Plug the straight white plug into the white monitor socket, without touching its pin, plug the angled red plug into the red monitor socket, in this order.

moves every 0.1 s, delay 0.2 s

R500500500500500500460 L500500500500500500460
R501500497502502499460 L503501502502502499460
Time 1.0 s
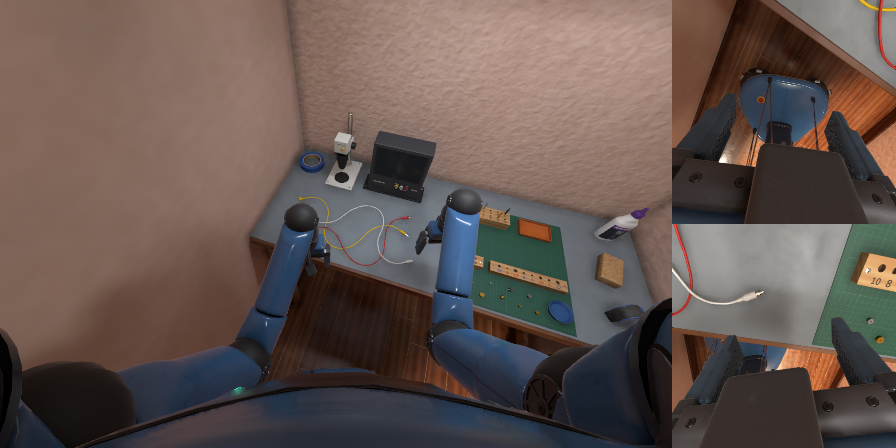C556 R574683349500600500600500502094e556648274 L477683338500600500600500502094e451650267

R502501491504506497460 L508503504505504498460
R505503484504512495500 L515507507503510499500
R507505477503520494500 L523510511498518502460
R508506475502526493460 L528512515496523502460
R508506476501528492463 L529513516498526501471
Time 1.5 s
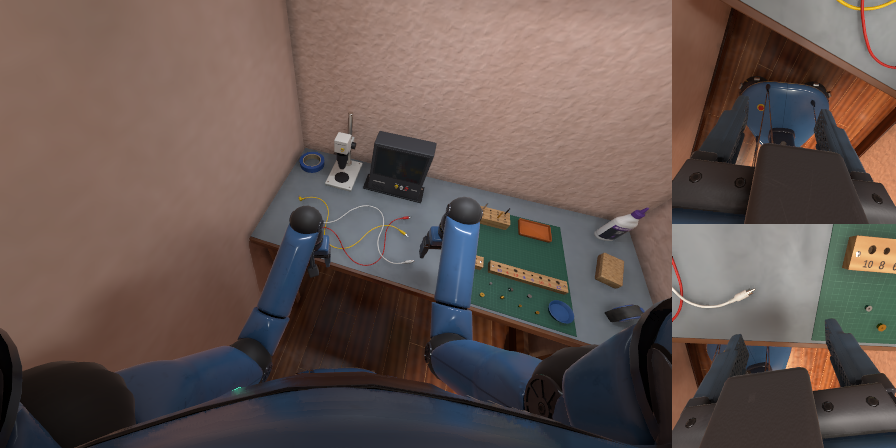C556 R576684342507600505598494483067e555651266 L484686342501600502599499485056e453649270

R507506478501528492500 L527512515500525500500
R507505479502528492500 L524511513500521500500
R506504479504528491500 L520509510500515500500
R506504479506528491500 L515506507500510500500
R506504479508528491500 L508503504500505500500
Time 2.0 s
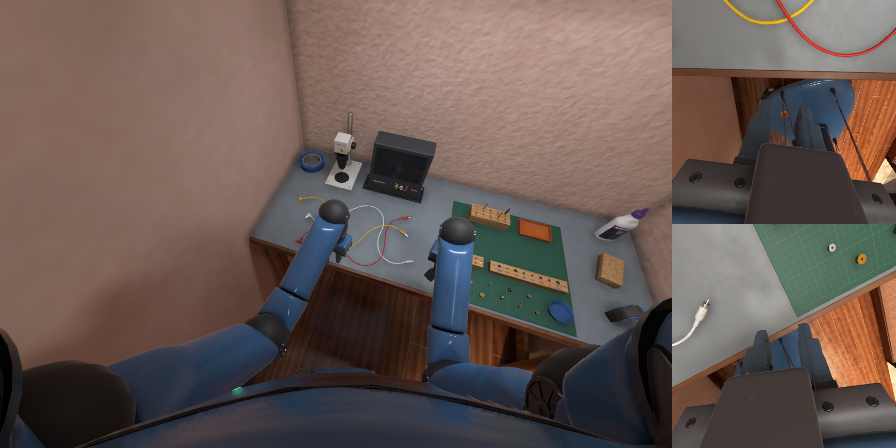C556 R580688329524597500573482434030e551653254 L498693349500600500585500447027e461644279

R506504479509527491500
R506505478510526491500
R507505477511526490500
R507505477511524491500
R507505477511521493500
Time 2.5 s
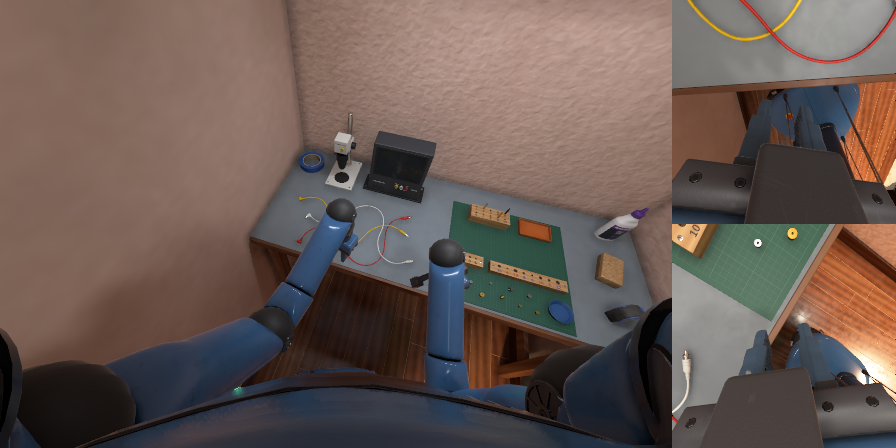C556 R583690317541591500527488404030e549653240 L500694350500600500582500443027e462643281

R506504481508515494500
R505503486505510496500
R503502491503505498500
R501501497501502499500
hold
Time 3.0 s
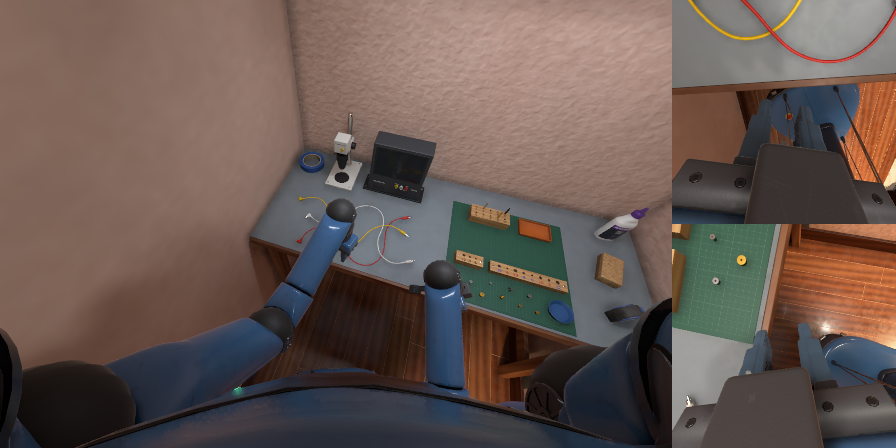C556 R586692308550587500501500400030e548652229 L500694350500600500582500443027e462643281

hold
hold
B502501502
B508502506
B515504511
R499500502 B522507516
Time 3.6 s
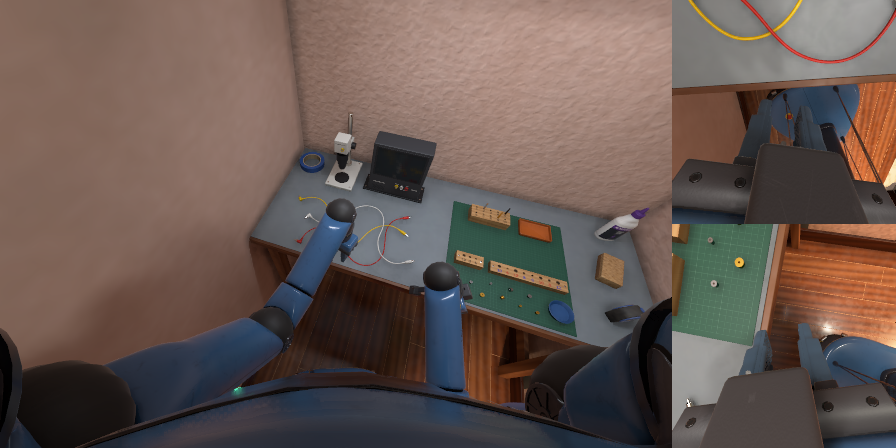C556 R586692309550587500500500400030e547652231 L500694350499600500582500443027e461643282

B527509520
L499501503500500499500 B531510523
B533511524
B534511524
B531510523
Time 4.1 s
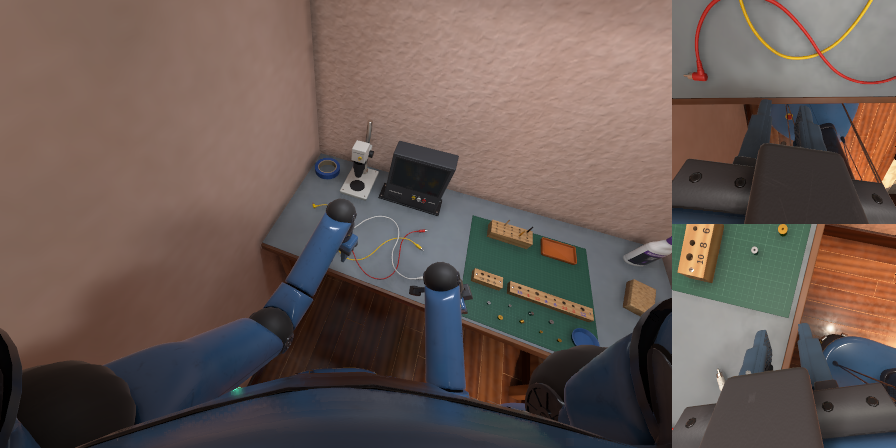C556 R586692308550586500500500400030e547652231 L500694350500600500582500443027e461643281

B527509521
B523507517
B517505513
B509503507
hold
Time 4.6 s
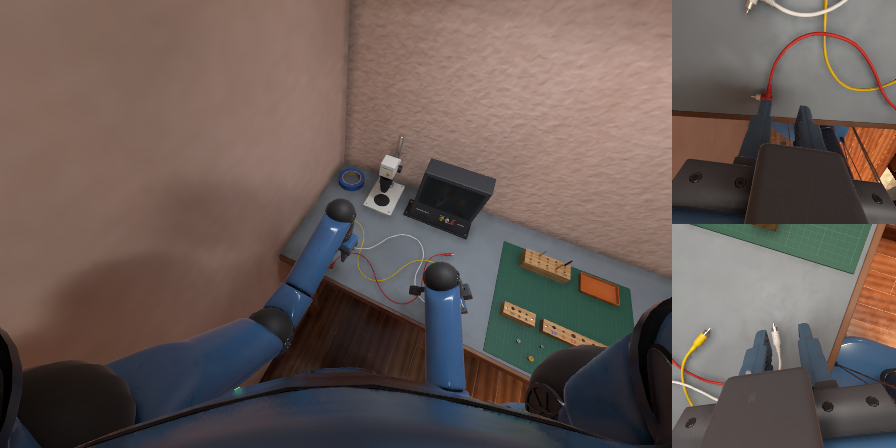C556 R586692308550586500500500400030e548652230 L500694350500600500582500443027e462643280

hold
hold
hold
hold
hold
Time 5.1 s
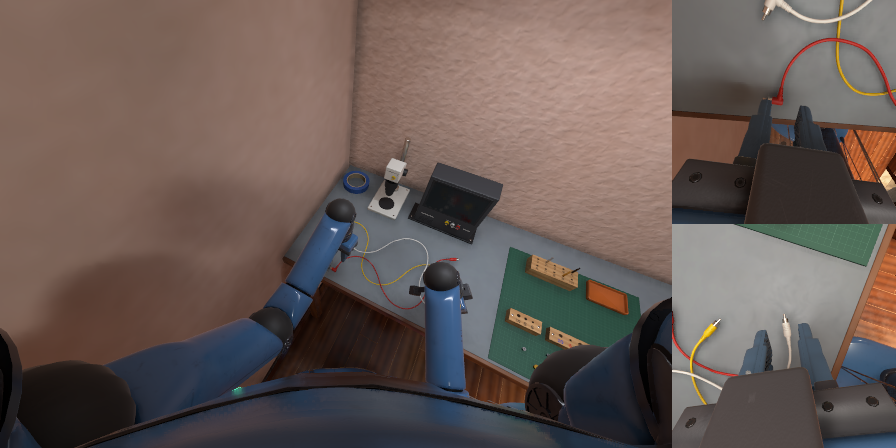C556 R586692309550587500500500400030e547652230 L500694351500600500582500443027e462643281

hold
hold
hold
R502506499 L500506499
R504514500 L500514500
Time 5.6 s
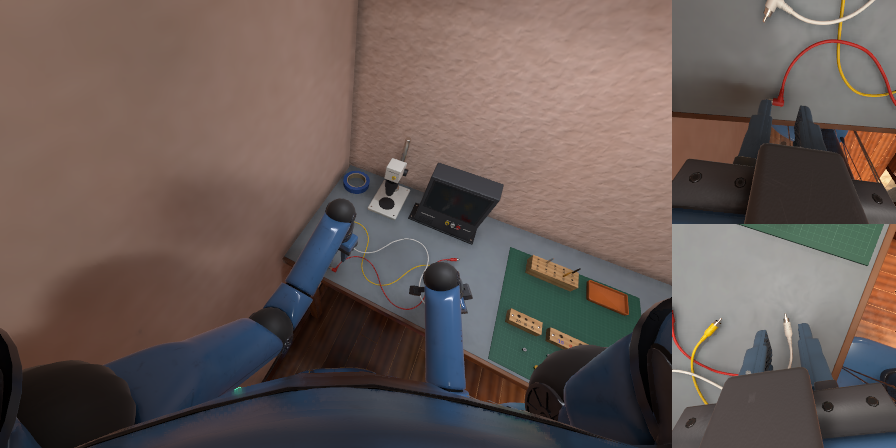C556 R586692308550586500500500400030e548652229 L500694350500600500582500443027e462643280

R505524500 L499525500
R506531500 L499532501
R504531499 L499531500
R502525499 L499524500
R501517500 L499517500
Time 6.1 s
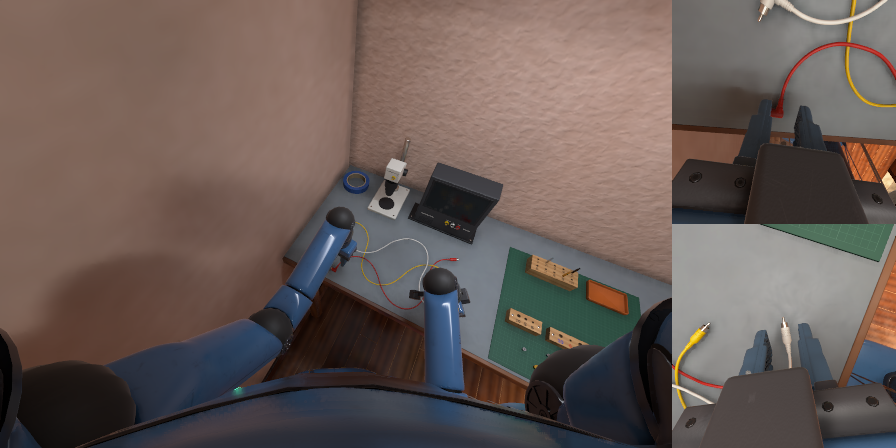C556 R589704308550586500500500400030e547652229 L500706350500600500582500443027e462643280

R500509500 L500510500
R500504500
hold
hold
hold
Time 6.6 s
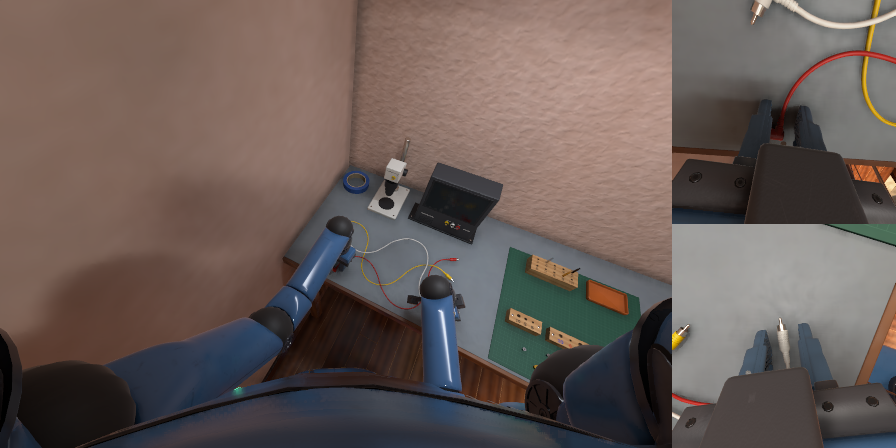C556 R589711308550586500500500400030e547652230 L500713350500600500582500443027e462643281

hold
R500499500500500501470 L500500500500500500473
hold
hold
hold
hold
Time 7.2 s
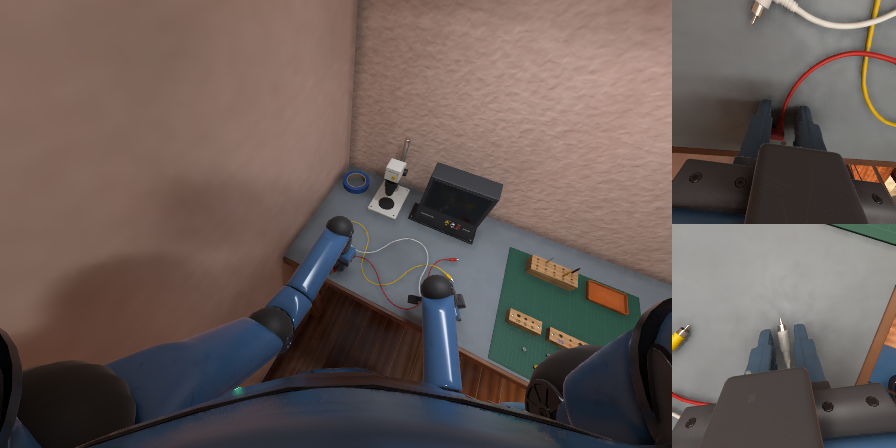C556 R589711308549587500500500400011e547652230 L500713350500600500582500443020e462643281

hold
R500498500 L500498500
R500490501 L501492500
R501480504500498500500 L503484499
R504469516500489502500 L513475499498496498500
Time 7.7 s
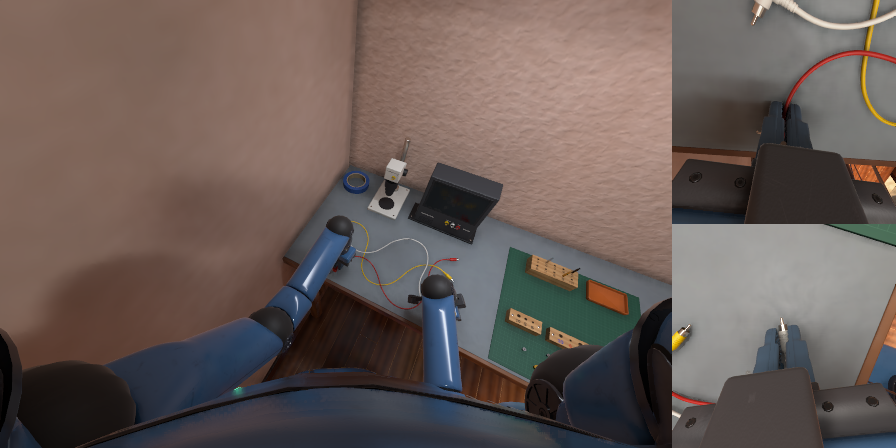C556 R589709308549587500500500400010e547652230 L500711350500600500582500443007e462643280

R508464530499479503500 L525468499496492495500
R511472540499473503500 L538470500494488493500
R513485545499471503500 L547478500492485492500
R513494547500470502500 L551485500491485492500
R513499547501469500500 L551491500491486492500
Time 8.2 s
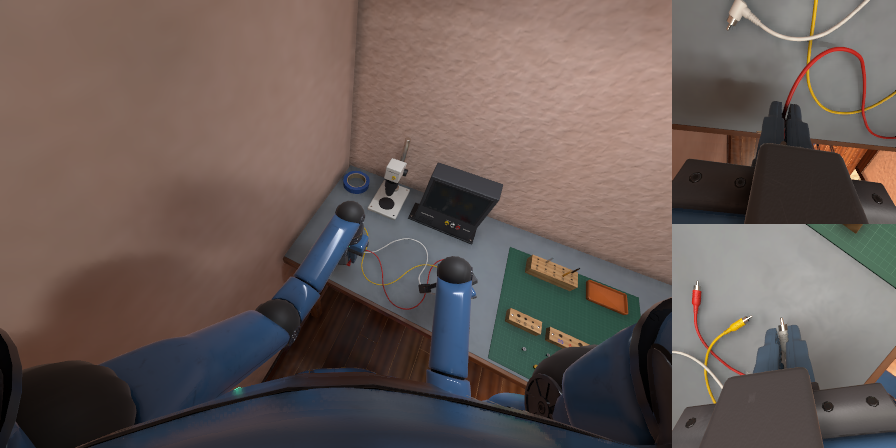C556 R594695325542589517539500408010e548653239 L516697350510599492590488459007e468638286

R514500547503468499500 L545494499493488494500
R515499548503469498500 L537496499495491496500
R515499546503474497500 L526499499497495497500
R515499543503480497500 L516500500499497498500
R512500532502489498500 L507500500
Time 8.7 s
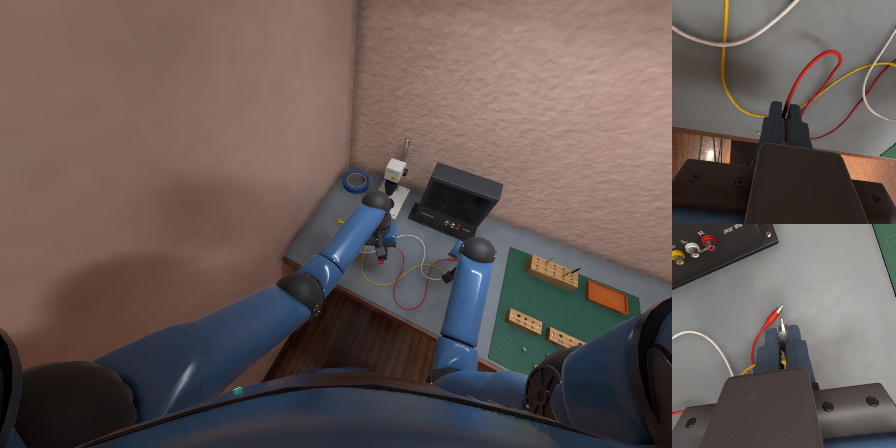C556 R602694352527588540582500443010e554653256 L538694349522596483595475479007e479628295

R507500519
R503500508
R500499502
hold
hold
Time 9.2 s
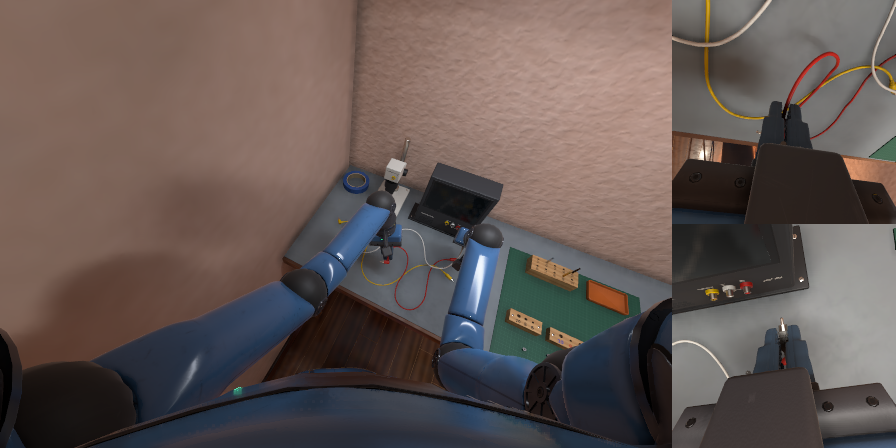C556 R606694361525587544587500451010e558651264 L540694349523596484595474481007e480627295

R493502506
R487503514500499501500
R482504522
R481505527
R487504522499499500500
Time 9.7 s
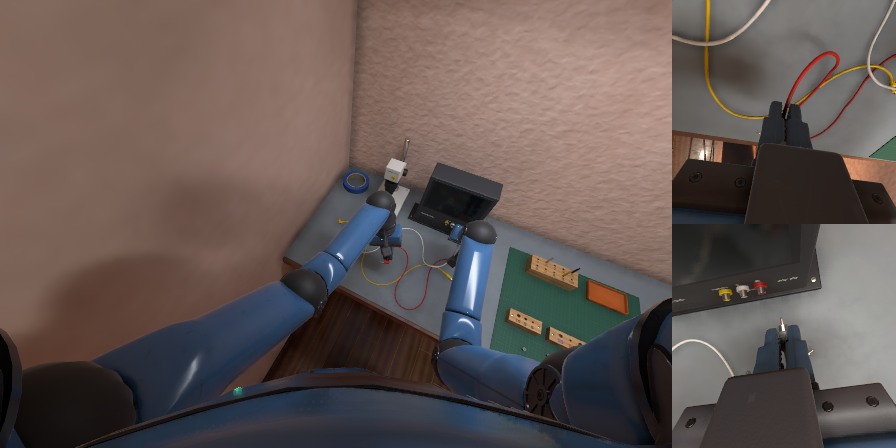C556 R601696367524587544588500452010e558650267 L540694349523596484595475481007e480627295

R496501514
R500499506
hold
hold
hold
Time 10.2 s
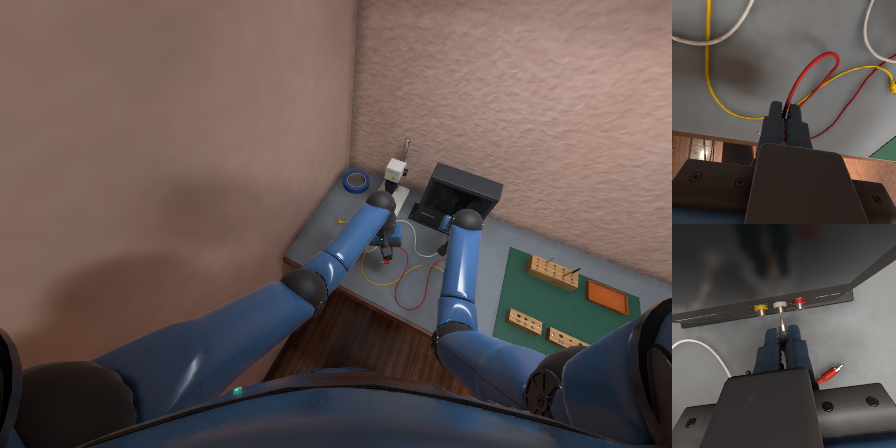C556 R598697374523587543588500453010e559649273 L540694349523596484595474481007e480627295

R500500500
R501500503
R502500505
R503500506
R503499506
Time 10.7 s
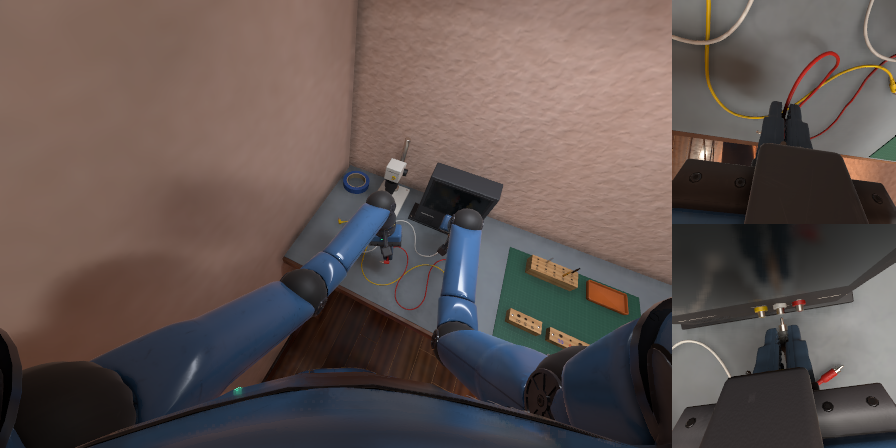C556 R599697375523587543588500453010e559648274 L540694349523596484595474481007e480627295

R503499506
R503500505
R503499505501500500500
R503499507
R504499508
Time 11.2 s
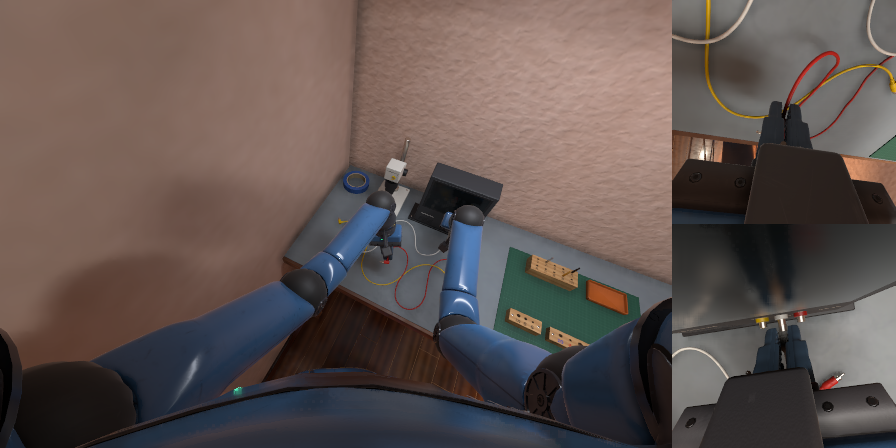C556 R600697378523588543588500453010e561647277 L540694350523596484595474480007e480627295

R504499508 L501500501499500500500
R505499509
R505499509 L500501502
hold
R504499507
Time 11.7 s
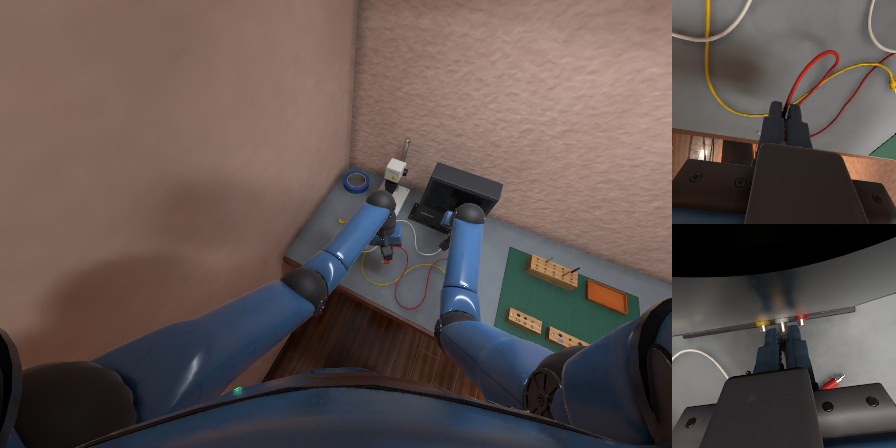C556 R601697379522588542588501453010e562646279 L540694350523596483595474481007e480627296

hold
hold
R502499505
R501499503
R501499501
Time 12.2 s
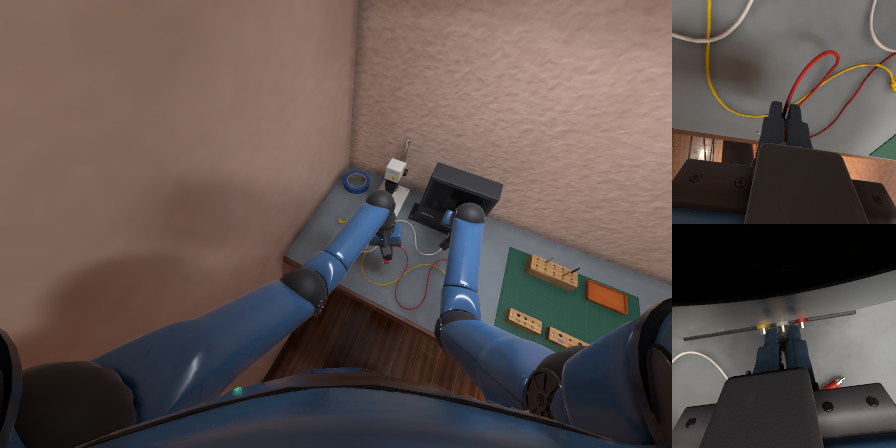C556 R601697379523588542588500452010e561646279 L540694350523596483595474481007e480627296

R500499500501500499511
hold
hold
hold
hold
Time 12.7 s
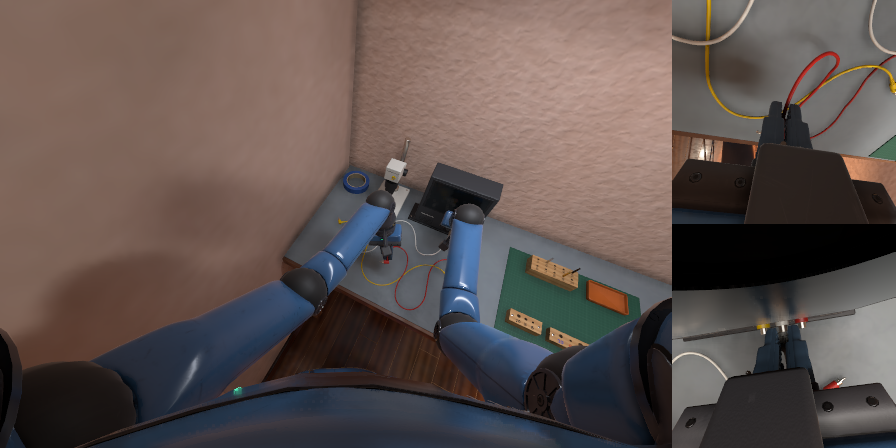C556 R600697378523587543588500452010e561647278 L540694349523596483595474481007e480627295

hold
R499499498
R496494493
R491489486501500501509
R480483475503499505500
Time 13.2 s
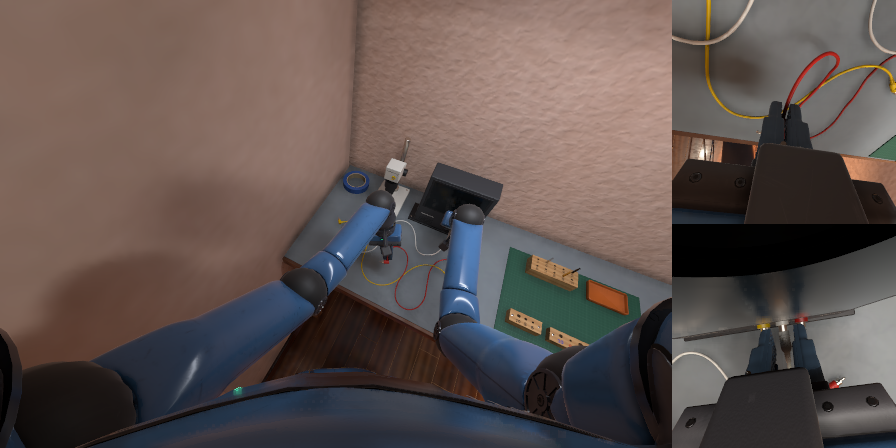C556 R600696377524587543588500452021e560647276 L540694349523596483595474481007e480627295

R471482465505499510500
R467486463508498517500
R467491466511497524500
R469495469511496528500
R471498473510496528500
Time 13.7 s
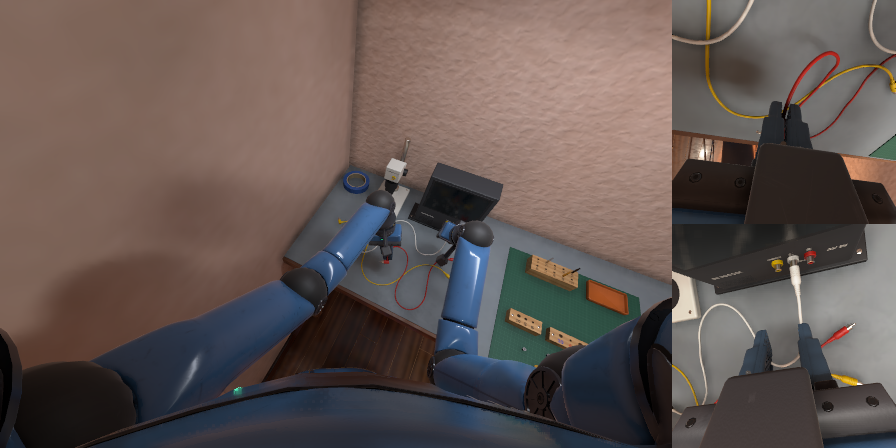C556 R585688361501584555586528457030e554653256 L540694349523596483595474481007e480627296

R471500475509495528500
R471500476509495529500
R471500476508494530500
R469501475506493529500
R464502475505492529500
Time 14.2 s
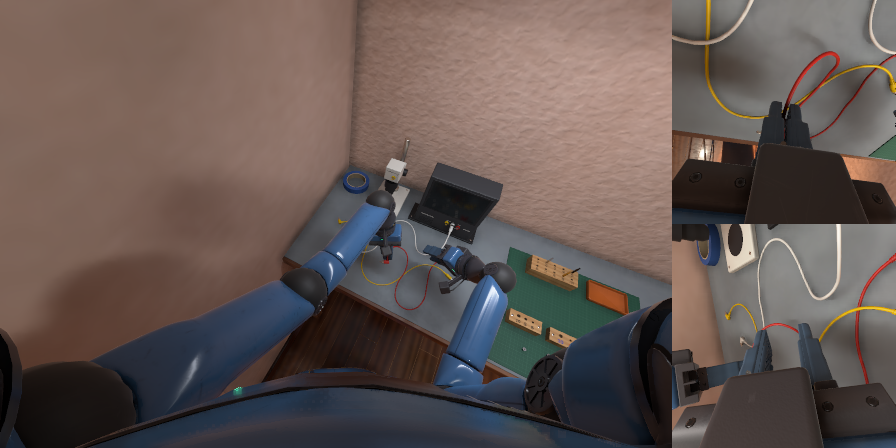C556 R568688346454560566560575473030e548653243 L540694349523596483595474481007e480627295

R460504477504492527500
R459506483503494520500
R460506491502496513500
R470506498
R482504503500499502500
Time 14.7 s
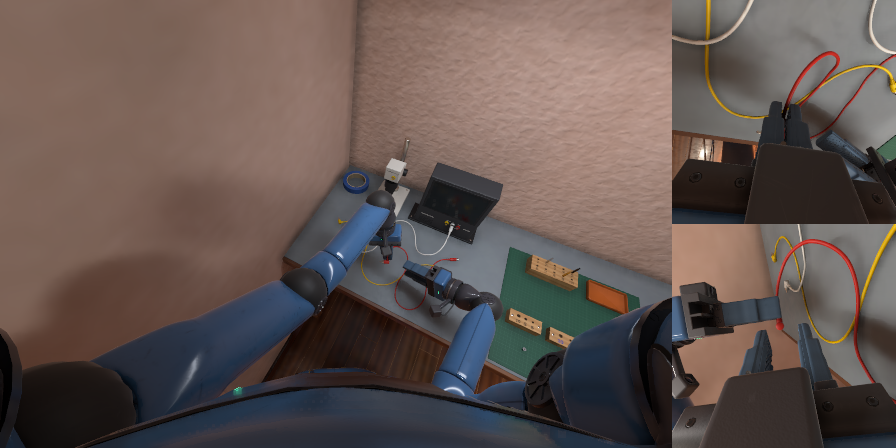C556 R547690336427530562526595484030e544653237 L540694349523596483595474481007e480627295

R492502504
hold
hold
hold
R496500502499500500500
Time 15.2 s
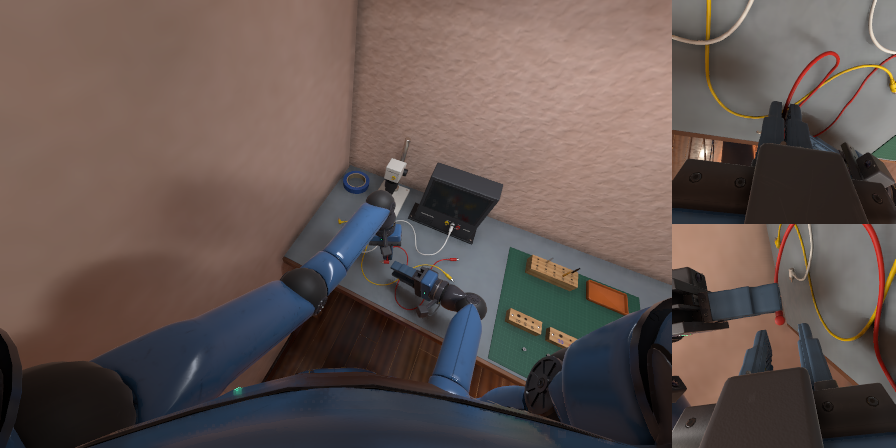C556 R542691338426528561524596484030e544653236 L540694349523596483595474481007e480627295

R492500504
R489501507499501501500
R488502509498501501500
R491503507
R495502504
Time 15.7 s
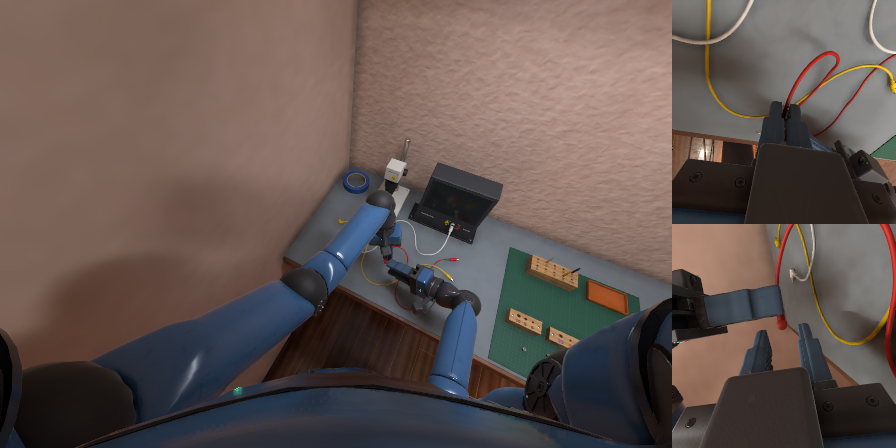C556 R538692341427529561523596482030e545653237 L540694349523596483595474481007e480627295

hold
hold
R499500500500500500470
hold
R500499500
hold
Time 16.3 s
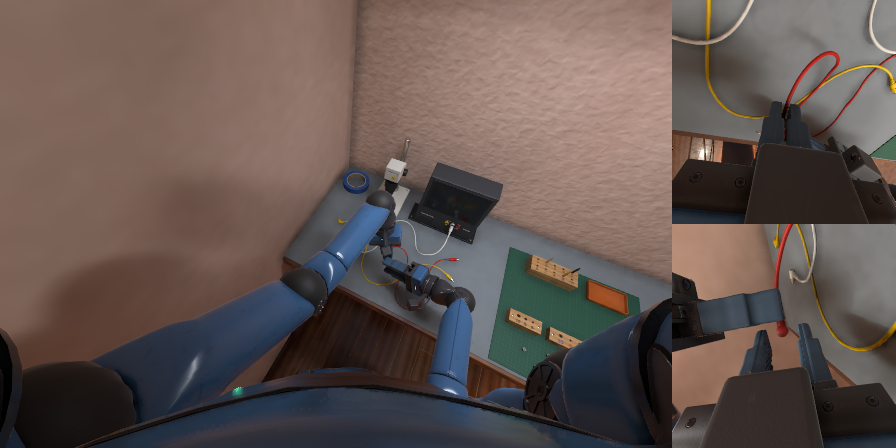C556 R536693342426529561523596481030e545653237 L540694349523596483595474481007e480627295

hold
hold
R500500500
hold
hold
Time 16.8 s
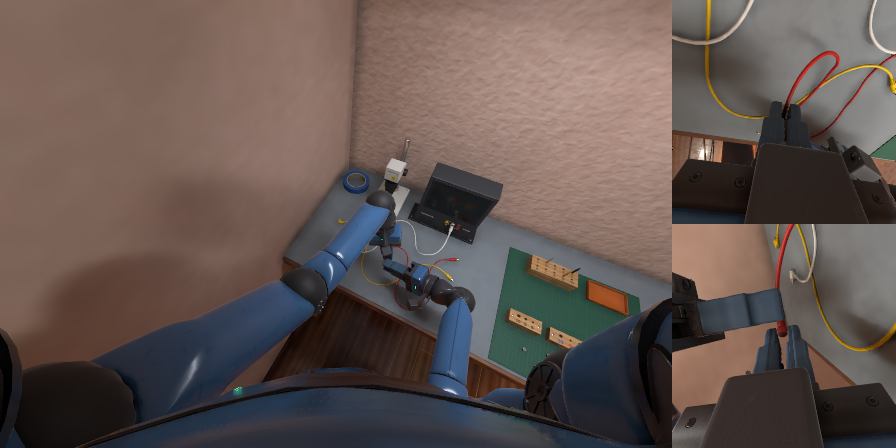C556 R536692342426529561523596482010e545653237 L540694349523596483595474481007e480627295

hold
L500499500500500500515
hold
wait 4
L499497500
L498491501
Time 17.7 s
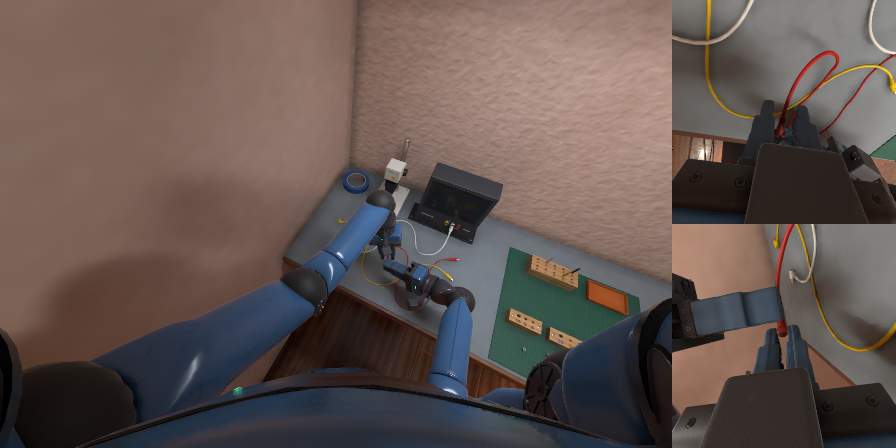C556 R536693342427529561523596481010e545653237 L540694349523596483595474481022e480627295

L494482503
L488472505
R505498500 L482470505
R513495500 L479474504
R525492500499502501500 L482482502
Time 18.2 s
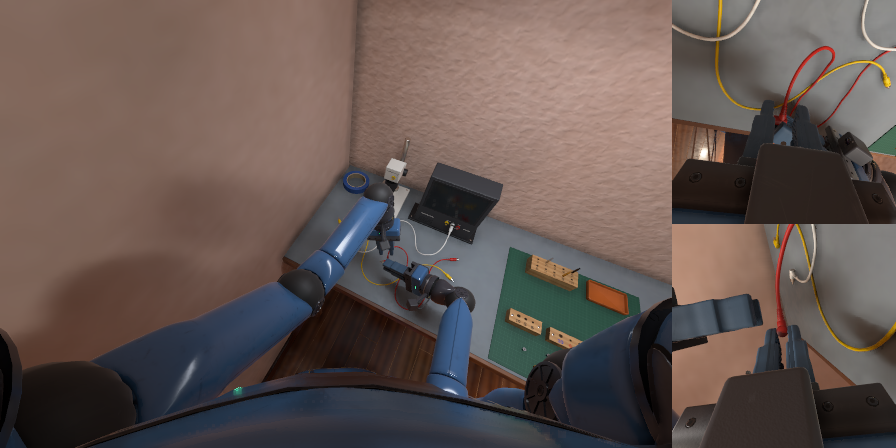C556 R536692342426529561523596482010e545653237 L536684351523596484595474481022e477629295

R537490501495504504500 L487490501
R540490502490508508500 L492496500
R535492503485514512500
R528494503482518515500
R523495503482519516500
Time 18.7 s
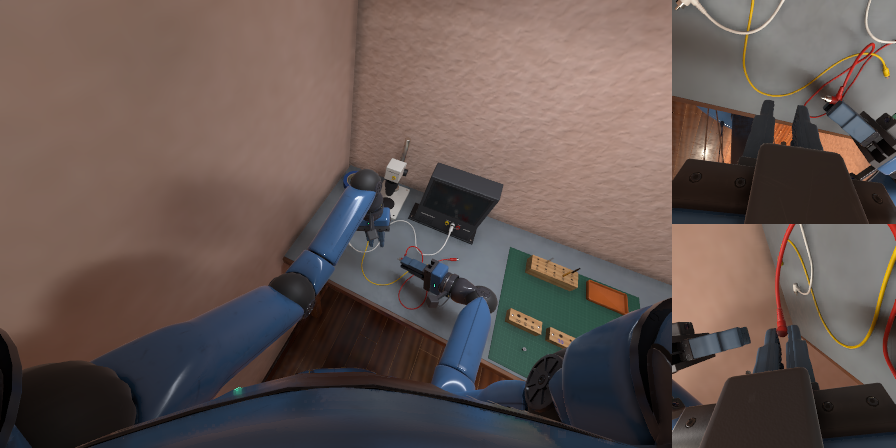C556 R553688342430530565512594470010e547653242 L529677352523596483595474481022e473631294

R521496503484518517500 L499499500
R520497503485518518500
R519498503485519518500
R519499504486519519500
R518500504487519519500
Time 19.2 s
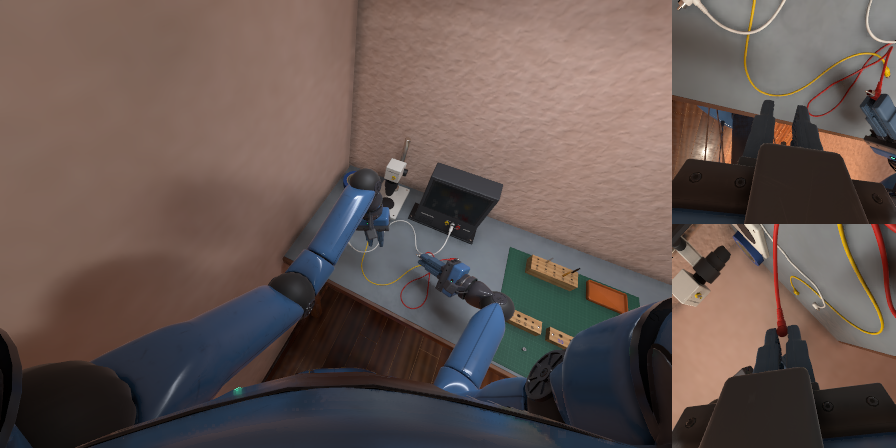C556 R566686344445532577467577445010e545653240 L529677352523596483595474481022e474631295

R517500504487519520500
R517500504488519521500
R517501504490519521500
R516502505491519521500
R516502506492519522500
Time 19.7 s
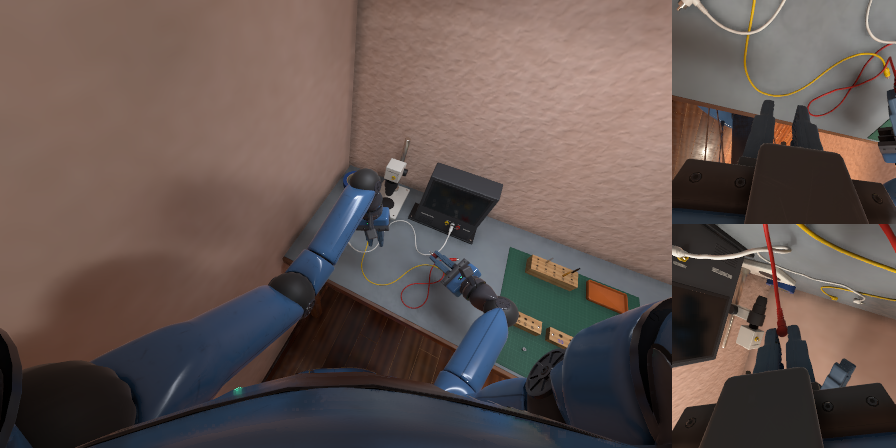C556 R576686346462534586424541450010e543653239 L529677352523596483595474481022e474631295

R516503506493519522500
R516504506494519522500
R516504507495519523500
R516505507496519523500
R516505508497519523500
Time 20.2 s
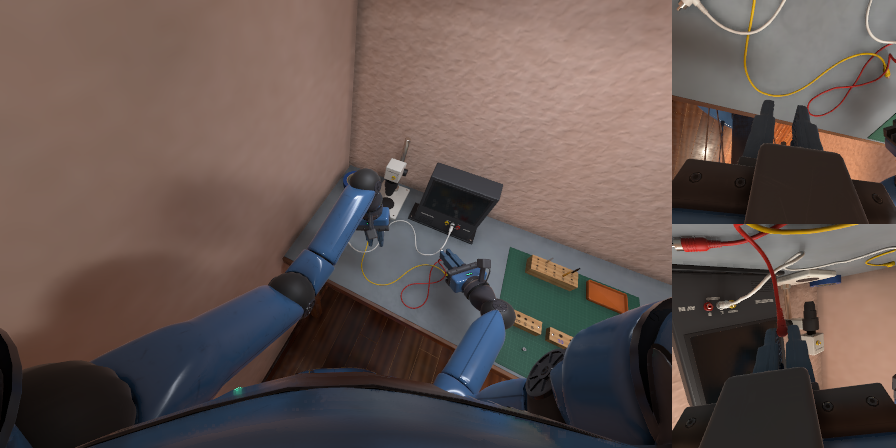C556 R585688349480533592402498480010e543653238 L529677352523596483595474481022e473631295

R516505510498519523500
R516505511499519524500
R517506512500519524500
R517507515501518523500
R517507519502518523500
